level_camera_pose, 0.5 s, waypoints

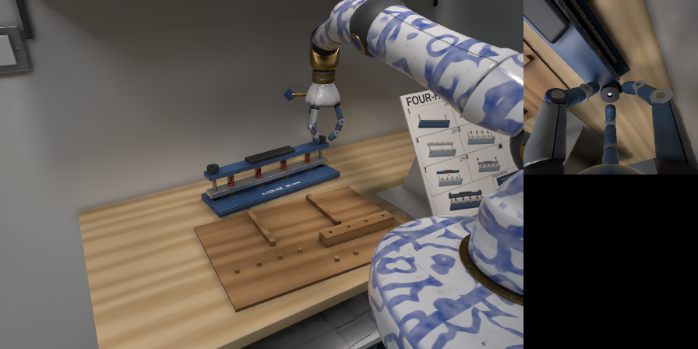R 152 376 992, 0 100 0, 57 0 82, 39, tips 0 -27 147, 24 14 147, -24 13 147. Base. Camera 488, -2 44 90, 100 4 0
R538594498500600500557500582039t500500500i500500500m500500500 B500500500

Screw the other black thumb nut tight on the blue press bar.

R538594498499600500463499593039
